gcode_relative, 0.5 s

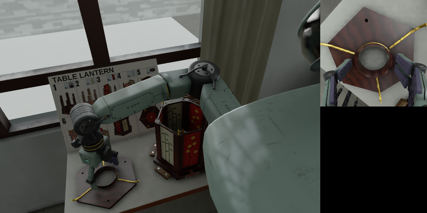R 536 352 35, 0 0 -100, 78 -63 0, 95. Base. Camera 62 263 653, 76 -19 -62, -28 -96 -4

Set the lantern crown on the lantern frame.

G91 G1 X-0.2 Y-0.8 Z-8.1 A0.0 B0.0 C0.0 S76.2
